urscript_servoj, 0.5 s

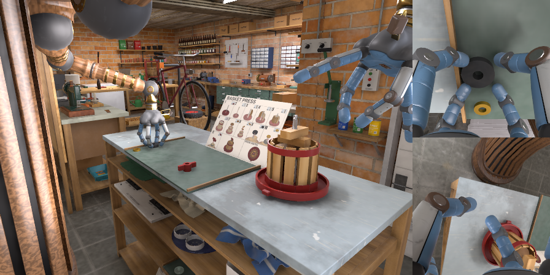R joints 83 111 -103 107 -52 90 138, 456 -496 329, -39 23 -89, 53 85 -1, 27, tips 0 -24 179, 146 0 158, 0 23 179, -146 0 157. L joints 80 82 -113 104 -104 70 -21, 553 526 30, -1 0 -100, 67 -74 0, 60, tips 0 40 179, 40 0 178, 0 -40 179, -41 0 179. Torso joints 465. Base. Camera -117 -721 439, 61 74 -27, 77 -64 -2
servoj([1.4470, 1.9414, -1.7935, 1.8674, -0.9148, 1.5738, 2.4022]) # right
rq_move(219) # right
set_thumb([0.000, -0.024, 0.179]) # right
set_index([0.146, 0.000, 0.158]) # right
set_middle([0.000, 0.023, 0.179]) # right
set_ring([-0.146, 0.000, 0.157]) # right
servoj([1.4029, 1.4311, -1.9698, 1.8120, -1.8125, 1.2264, -0.3594]) # left
rq_move(176) # left
set_thumb([0.000, 0.040, 0.179]) # left
set_index([0.040, 0.000, 0.178]) # left
set_middle([0.000, -0.040, 0.179]) # left
set_ring([-0.041, 0.000, 0.179]) # left
set_torso([0.465])
set_base([0.000, 0.000, 0.0000])

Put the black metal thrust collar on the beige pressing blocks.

rq_move(220) # right
set_thumb([0.000, -0.023, 0.179]) # right
set_index([0.145, 0.000, 0.158]) # right
set_ring([-0.146, 0.000, 0.158]) # right
servoj([1.4062, 1.4233, -1.9752, 1.8102, -1.8199, 1.2164, -0.3611]) # left
rq_move(187) # left
set_thumb([0.000, 0.033, 0.179]) # left
set_index([0.041, 0.000, 0.178]) # left
set_middle([0.001, -0.039, 0.179]) # left
set_ring([-0.031, 0.000, 0.179]) # left
set_base([0.000, 0.000, -0.0002])
